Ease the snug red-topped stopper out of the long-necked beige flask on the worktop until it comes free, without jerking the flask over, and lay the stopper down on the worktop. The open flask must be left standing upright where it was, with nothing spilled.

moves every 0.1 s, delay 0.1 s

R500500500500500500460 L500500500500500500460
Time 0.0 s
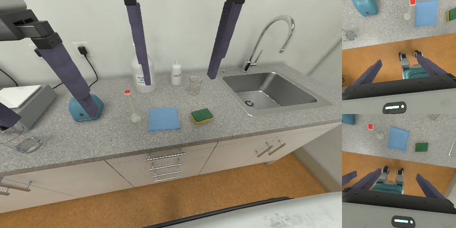C547 R502530308500600500598500518128e573476287 L442538287500600500598500518128e384485242

R499504502502498500460 L501500503501500500460
R498511506506496501460 L503500508504500501460
R496519511509494503500 L505500513507500502460
R494524514512491504460 L507501517509500502460
R492527516514490504466 L508501520510500501472
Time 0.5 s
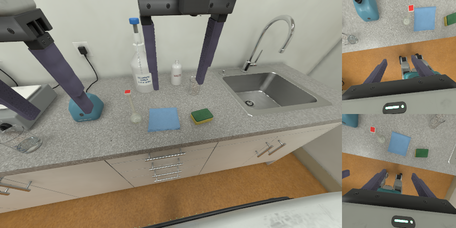C547 R501537312496599513596500527088e576478288 L444538293498600509598500518082e386484243

R490528516515490504500e509504501 L509501521511500501500
R488527516514490505500e509504501 L509502521511500502500
R488525515514489506500 L509502521511500502500
R487525515514489507500 L509503521511500502500
R486524515513490507500 L509504521511500501500
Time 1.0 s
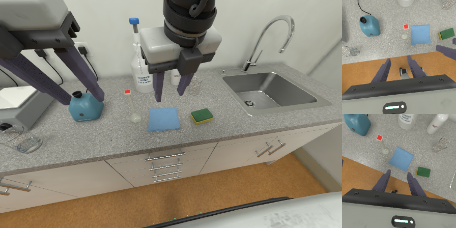C547 R494552321481591537589500546060e581481290 L449539304494595529598500518060e389481245

R485523514513490507500 L509504520510501501500e507495502
R485523513513490508500 L508504520510501502500
R485522512512489509500 L508505519511500502500
R484520512512489509500 L508506519511500501500
R483519511512490510500 L507507519511500501500
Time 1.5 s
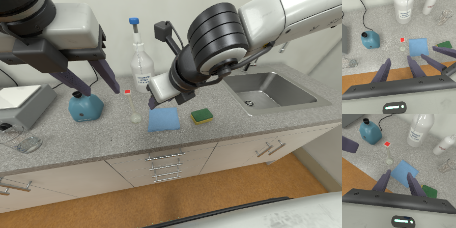C547 R485565328459576550578500563060e584488296 L454542315492588548598500517060e393479247

R482518510512490510500 L506508518511500502500
R482517510511489510500 L506509517511500502500
R482515509511489511500 L506510517510500502500
R482514508511489512500 L504511516510500502500
R483512507510489512500e516555512 L504512515511500501500e510497507
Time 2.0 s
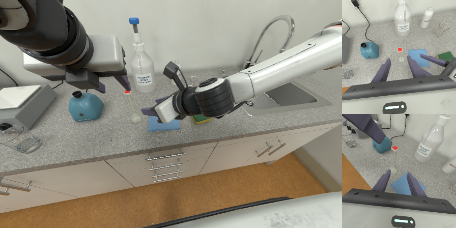C547 R475574332435555553564500577060e588509305 L457547325488576564598501518060e398478252

R484509504508491511500e519567507 L503511511509500501500
R488506503506493508500e520576499 L501508508507500501500e505498504
R492504504505495506500e518578491 L500507506505500501500e504502506
R494504503505496506500e513571485 L500507505504500501500e504502506
R496504503504496506500e508557483 L500506505504500501500
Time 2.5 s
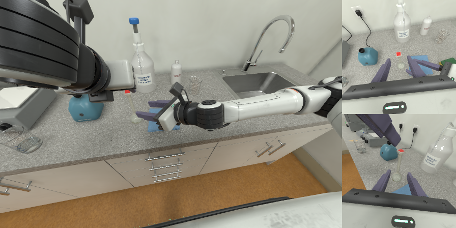C547 R469578334422538549553500585060e597547303 L457552330487567573598500518060e402478255

R497504502503497504500e505539486 L500505503503500501500
R499502501e501518493
R499500500
hold
hold
R491504505500500500497e491509502 L499506507
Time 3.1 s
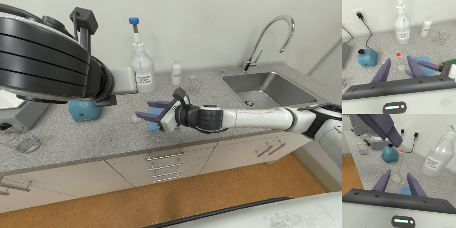C547 R468579335419534548551500586060e598557300 L457553330486565575598500518060e403478257

R481509510500500500489e481518504 L497514515500500500493
R474512515e473523505 L495520521
R471513517500500500482e470521506 L495520523501501500489
R474511515 L496518520
R481508512 L497514516500500500500
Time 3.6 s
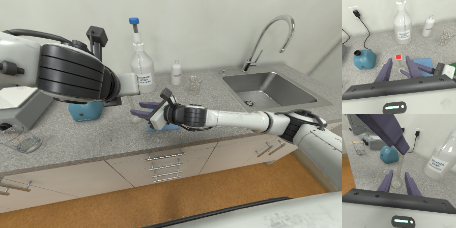C547 R456584341419535547550500586042e584566303 L455562340487564576599500517049e403484264

R489505507 L499508510
R494502503500501501460 L500504504500500500460
R497501501500500501460 L499501501500500500460
R500502501500500500480 L499500501500500500472
hold
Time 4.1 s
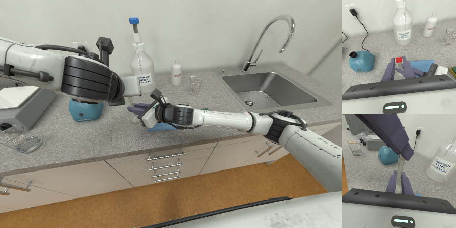C547 R451586344419534548551500586014e581567304 L455565344486565575598500517024e404486266

hold
L500500500
hold
R501504500
R501507500e500507496 L500499500
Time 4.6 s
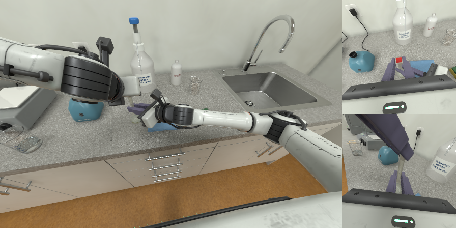C547 R452586344419534548551500586014e581568304 L455565344487564575598500517024e404486266

R501511500e499512493 L500498501
R501515500e499513493 L500496501
R501517500e499511494 L500494501
R501520500 L500491501
L501486501
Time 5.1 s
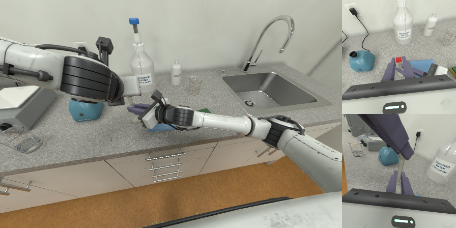C547 R451586344418531548550500586014e580572301 L454565343486565575598500517024e403485266

L501488499
L500491501
L499489502
L499488501
L499490501e499494492
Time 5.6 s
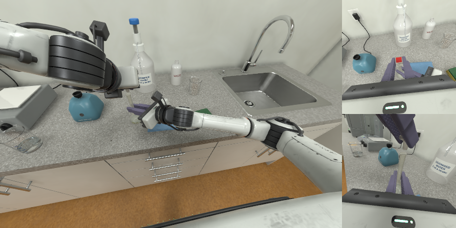C547 R451586345418530548550499586014e580573301 L455557344487564575599500517024e402483263

L499494501e500495494
hold
hold
hold
hold
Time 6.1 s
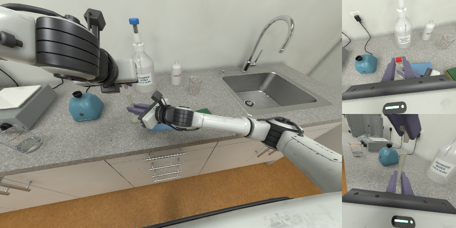C547 R451586345418530548550499586014e580572301 L455554344486564575598500517024e402481261

L499501502
L499502503
L499502504
hold
hold
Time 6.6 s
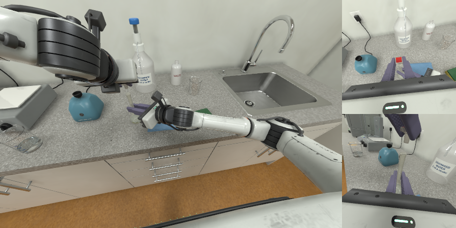C547 R451586345418530548550499586014e580572301 L455555344486564575598500517024e402482262

hold
R503512500 L488502494496500499500
R503506500 L476503486491500498500
R502504500 L467506481486500497500
R502503500498501498536 L464510478483500497500e469509476
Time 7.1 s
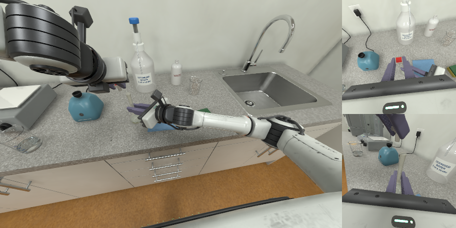C547 R451586344418533548551500586014e581571302 L446556339489573567599500517024e393484255

L464515478482500497500
L467518479482499498500
L470522480482499498500
L473525482482500498500
L476528484482500497500e487521503
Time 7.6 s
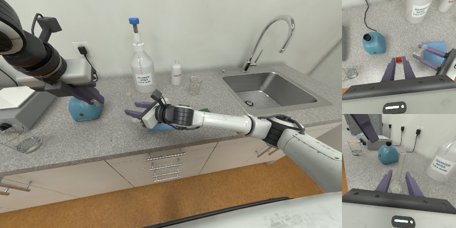C547 R452587344419534548551500586050e580571302 L428567327493592539598500517024e381492248

L478529486482500497500e490522508
L481532488482500498500
R501500500 L484533489483500498500
R506498497 L487534490483500498500
R511495494 L489535492483500497500
